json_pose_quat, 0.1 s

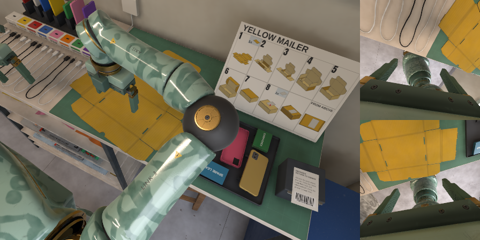R 442 -28 221, 0 0 -100, 0 -100 0, 110. L 367 346 130, 2 -29 -96, 28 -92 28, 110. Base. Camera 171 -353 747, 49 23 -84, 51 -85 7
{"right": {"position": [0.442, -0.028, 0.221], "rotation": [0.000, -1.000, 0.000, 0.001], "gripper": 0.110}, "left": {"position": [0.367, 0.346, 0.130], "rotation": [0.145, 0.979, 0.144, -0.009], "gripper": 0.110}, "base": [0.000, 0.000, 0.000]}

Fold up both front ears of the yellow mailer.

{"right": {"position": [0.442, -0.028, 0.220]}, "left": {"position": [0.385, 0.323, 0.120], "rotation": [0.160, 0.979, 0.120, -0.029]}}
